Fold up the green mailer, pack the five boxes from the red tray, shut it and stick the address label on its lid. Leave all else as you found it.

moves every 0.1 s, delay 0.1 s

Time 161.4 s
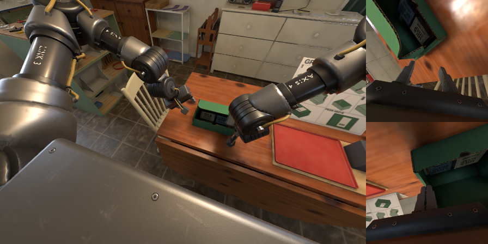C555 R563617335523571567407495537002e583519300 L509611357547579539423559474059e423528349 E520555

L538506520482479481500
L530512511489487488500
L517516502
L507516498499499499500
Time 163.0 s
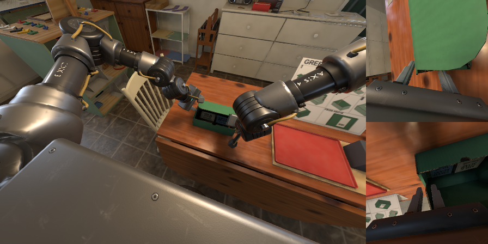C555 R563617332520578559406499534022e591517298 L522620364556575535447565445057e427541352 E520555

R516492488496505515500
R532488489506514523500
R535487492507521526500e575504455
R526487496501523525500e555501458
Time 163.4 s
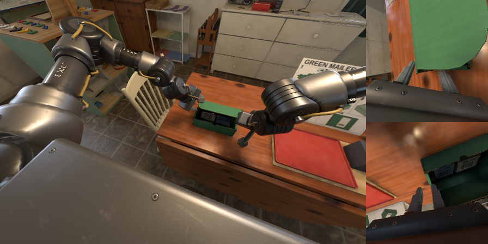C555 R571613326508583556414478545022e617517284 L522620364556575535447565445057e427541352 E520555

R514486502494525523500e534495468
R506486505490526522500e520492477
R503487506488527522500e513493483
R501485508488527522500e509494486
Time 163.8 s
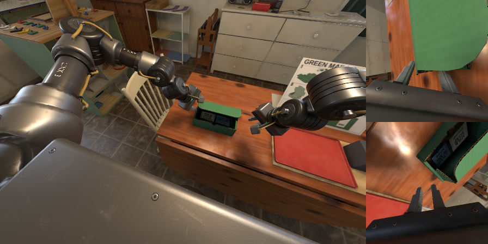C555 R576607326499588548447459574022e627515273 L522620364556575535447565445057e428541352 E520555

R496482514488528520500e500492495
R490478520487529519500e492491503
R483478523488528517500e486491510
R477480523489526515500
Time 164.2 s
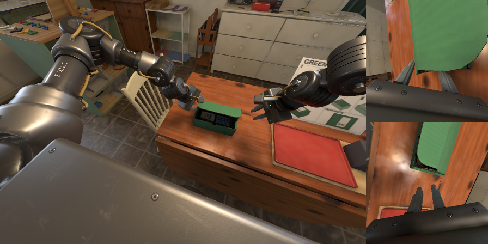C555 R574599332489593534495465594022e625511274 L522620364555575535447565445057e428541352 E520555

R464486520492520511500
R452493518494513508500
R443497516496509506500
R440498516497507505500e455498529
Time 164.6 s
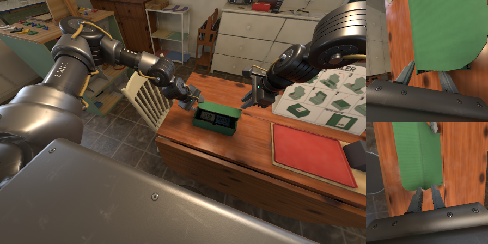C555 R557593340483595527524477594022e612511284 L522620364555575535447565445057e427541352 E520555

R439499515497507504500
R444499514497506504500
R465500509498504503500
R488500504
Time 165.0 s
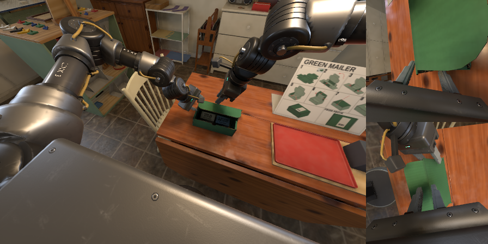C555 R533593345480595525534483592022e595511294 L523620364556575535447565445057e428541352 E520555

hold
hold
R501501502
hold
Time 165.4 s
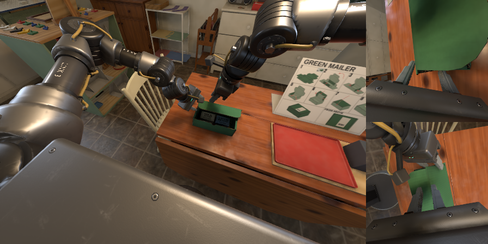C555 R531592345479595525535483592022e595511294 L522620364555575535447565445057e427541352 E520555

R501502503
R501502504
hold
hold
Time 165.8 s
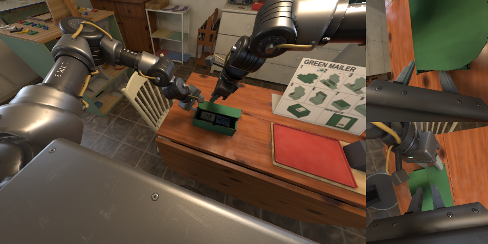C555 R532593346479595525535483592022e595512294 L522620364556575535447565445057e427541352 E520555

hold
R499507498498500500538 L500513500
R498513496497500501500 L500514500
R498516497496500501500
R500515500495500502500
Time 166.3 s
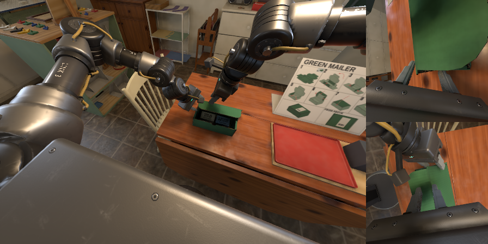C555 R531596345479595523535486593040e595514296 L522620364556575535448565445057e428541352 E520555

R500516501495500502500
R501517502495499502500
R502518505496499501500
R503519507496500501500e496510505
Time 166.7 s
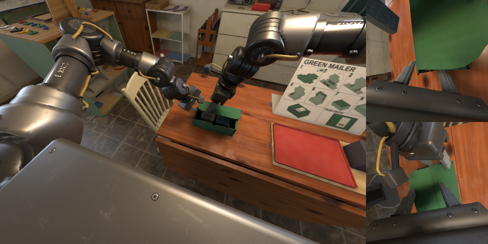C555 R531602345476596516534493594060e595520298 L522620364556575535447565445057e428542352 E520555

R503518509500500500500
R503516509504500499500
R503515509505501498500
R504515509504501498500
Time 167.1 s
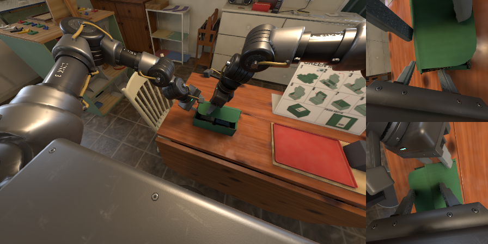C555 R532608347477596517534492594060e594523299 L522620364555575535447565445056e428541353 E520555

R504516510
R504516510501500500500
R504514510501500500500
R504513509502501499500
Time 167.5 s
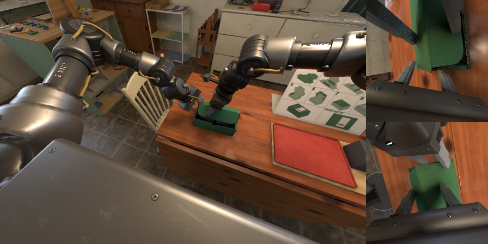C555 R533613350478595519535489593060e594526301 L522620364555575535447565445056e428541353 E520555

R502513505506501498500
R501512501511502496500
R500512499513502496500
R500512499512502496500 L500513501
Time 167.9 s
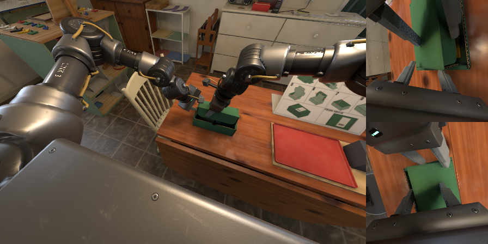C555 R533618350482594530536478591060e594529301 L522620364555575535447565445056e428541352 E520555

R500512499511502496500
R500511499510501496500e493502503
R500508500506501498500
hold
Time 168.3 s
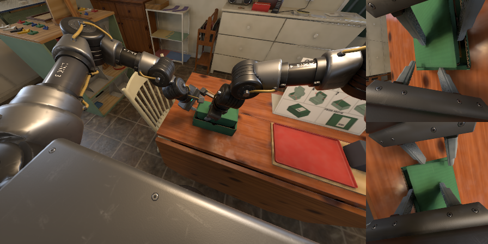C555 R533622349487589545536462585061e592530302 L522620364555575535447565445056e428541352 E520555

hold
hold
R499503501494499501529
R498504500488499501500
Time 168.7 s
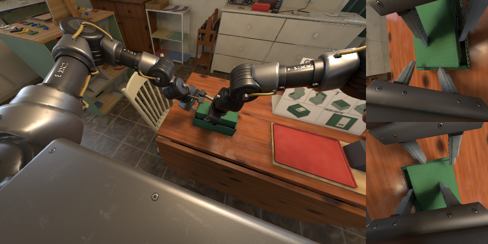C555 R532622349487589543536464586061e592530302 L522620364555575535447565445056e428541353 E520555

R497504497485499500500
R496505494484499499500 L500511501e505502501
R497504493484499498500 L500501501
R497505492484499496500 L497489501500500500500
